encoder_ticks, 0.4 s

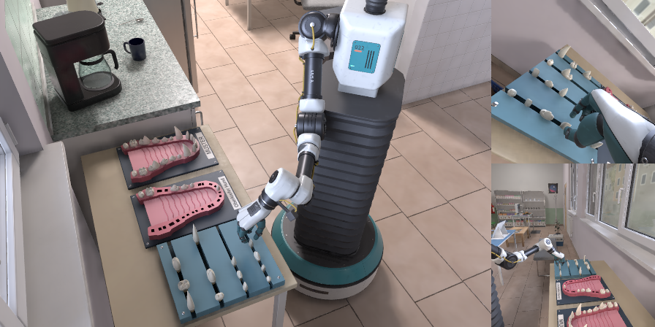R joints 35 -11 58 -41 -72 59, 612 -210 39, 1 -1 -100, 66 -75 2, 9, tips 15 30 124, 15 65 125, 7 44 73, -10 40 66, -21 39 59. Torso joints 400. Base. Camera 1384 38 1145, -68 -23 -69, -32 95 0
2449,1926,2708,1586,1234,2720,9,15,30,124,15,65,125,7,44,73,-10,40,66,-21,39,59,400,0,0,2048

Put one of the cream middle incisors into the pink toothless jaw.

2443,1930,2672,1579,1268,2747,3,15,35,123,15,61,125,7,43,74,-10,40,66,-21,39,60,400,0,0,2048
